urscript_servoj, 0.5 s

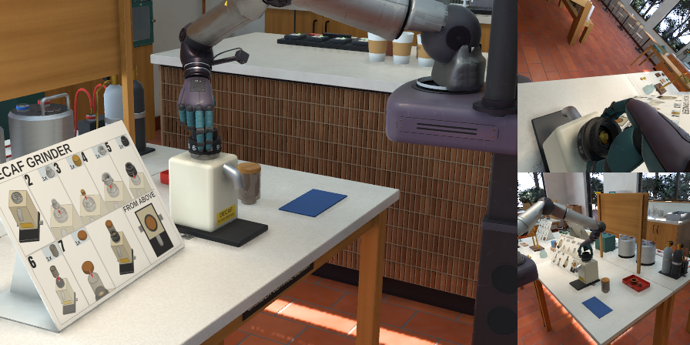R joints -26 73 -54 70 -103 -97 29, 569 74 208, -1 -1 -100, -44 90 -1, 67, tips 15 6 124, 24 88 125, 7 88 125, -10 43 56, -22 41 51. Torso joints 846. Base. Camera -216 1616 675, 37 -88 -30, -92 -39 1
servoj([-0.4525, 1.2701, -0.9501, 1.2273, -1.7903, -1.6909, 0.5113])
rq_move(77)
set_thumb([0.015, 0.006, 0.124])
set_index([0.024, 0.088, 0.125])
set_middle([0.007, 0.088, 0.125])
set_ring([-0.010, 0.043, 0.056])
set_little([-0.022, 0.041, 0.051])
set_torso([0.846])
set_base([0.000, 0.000, 0.0000])

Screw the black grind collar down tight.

servoj([-0.6490, 1.0972, -0.9705, 1.7617, -1.3072, -1.1328, 1.1062])
rq_move(116)
set_thumb([0.017, 0.030, 0.122])
set_index([0.023, 0.076, 0.125])
set_middle([0.007, 0.077, 0.123])
set_ring([-0.010, 0.042, 0.056])
set_base([0.000, 0.000, -0.0001])
